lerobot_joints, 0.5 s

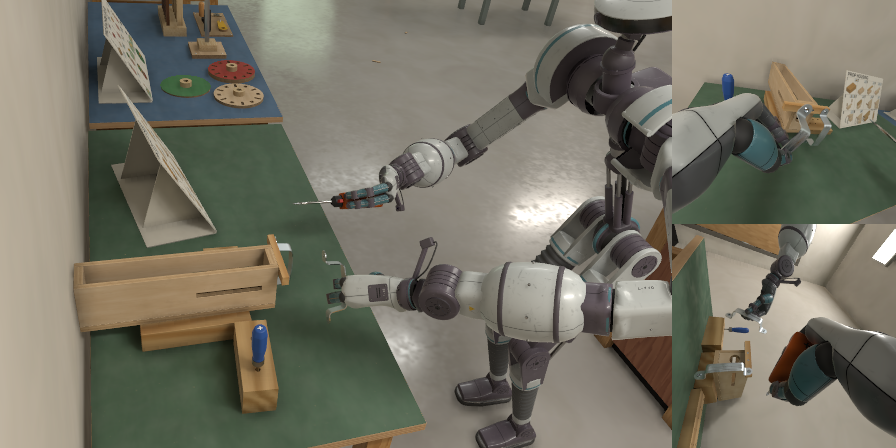R joints 34 33 -34 117 1 -4 -26, 705 -30 999, 98 16 -14, -7 85 52, 36, tips 26 30 154, 30 87 155, 5 85 154. L joints 99 65 -98 99 88 -13 53, 777 246 962, 9 -73 -67, -99 -10 -2, 2, tips 22 -47 153, 29 -69 155, 5 -69 154. Torso joints 490. Base. Camera 1146 1197 1888, -26 -76 -60, -97 23 13
{"right_j1.pos": 33.7, "right_j2.pos": 33.4, "right_j3.pos": -33.7, "right_j4.pos": 117.2, "right_j5.pos": 1.2, "right_j6.pos": -4.4, "right_j7.pos": -25.7, "right_grip.pos": 30, "right_thumb_x.pos": 26.5, "right_thumb_y.pos": 30.4, "right_thumb_z.pos": 153.7, "right_index_x.pos": 30.1, "right_index_y.pos": 87.3, "right_index_z.pos": 155.0, "right_middle_x.pos": 5.2, "right_middle_y.pos": 85.4, "right_middle_z.pos": 154.0, "left_j1.pos": 98.8, "left_j2.pos": 65.0, "left_j3.pos": -98.1, "left_j4.pos": 99.4, "left_j5.pos": 87.9, "left_j6.pos": -13.3, "left_j7.pos": 52.6, "left_grip.pos": 1, "left_thumb_x.pos": 21.6, "left_thumb_y.pos": -47.0, "left_thumb_z.pos": 153.0, "left_index_x.pos": 29.1, "left_index_y.pos": -68.9, "left_index_z.pos": 155.0, "left_middle_x.pos": 5.3, "left_middle_y.pos": -69.0, "left_middle_z.pos": 154.4, "t1.pos": 490.0, "forward.pos": 0.0, "left.pos": 0.0, "turn_left.pos": 0.0}

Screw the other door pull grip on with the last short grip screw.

{"right_j1.pos": 33.7, "right_j2.pos": 33.5, "right_j3.pos": -33.8, "right_j4.pos": 117.3, "right_j5.pos": 1.2, "right_j6.pos": -4.5, "right_j7.pos": -25.6, "right_grip.pos": 17, "right_thumb_x.pos": 27.1, "right_thumb_y.pos": 58.4, "right_thumb_z.pos": 145.6, "right_index_x.pos": 29.6, "right_index_y.pos": 69.3, "right_index_z.pos": 150.3, "right_middle_x.pos": 5.2, "right_middle_y.pos": 78.6, "right_middle_z.pos": 151.3, "left_j1.pos": 74.8, "left_j2.pos": 61.8, "left_j3.pos": -72.6, "left_j4.pos": 93.8, "left_j5.pos": 125.0, "left_j6.pos": -14.0, "left_j7.pos": 13.7, "left_grip.pos": 0, "left_thumb_x.pos": 23.9, "left_thumb_y.pos": -69.5, "left_thumb_z.pos": 144.2, "left_index_x.pos": 28.9, "left_index_y.pos": -53.8, "left_index_z.pos": 149.1, "left_middle_x.pos": 6.0, "left_middle_y.pos": -61.3, "left_middle_z.pos": 150.7, "t1.pos": 490.1, "forward.pos": -0.1, "left.pos": 0.0, "turn_left.pos": 0.0}
